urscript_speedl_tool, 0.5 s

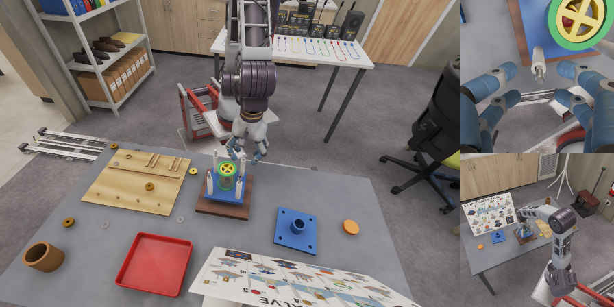R 66 476 436, 0 100 0, -95 0 30, 42, tips 19 -29 146, 18 29 147, -18 29 146, -18 -28 147. Base. Camera 1422, 3 73 68, 100 -4 0

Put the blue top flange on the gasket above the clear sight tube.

speedl(in_tool([0.024, -0.036, -0.104, 0.00, 0.00, 0.00]), a=5)
rq_move(170)
set_thumb([0.000, 0.000, 0.000])
set_index([0.000, 0.000, 0.000])
set_middle([0.000, 0.000, 0.000])
set_ring([0.000, 0.000, 0.000])
set_base([0.000, 0.000, 0.000])
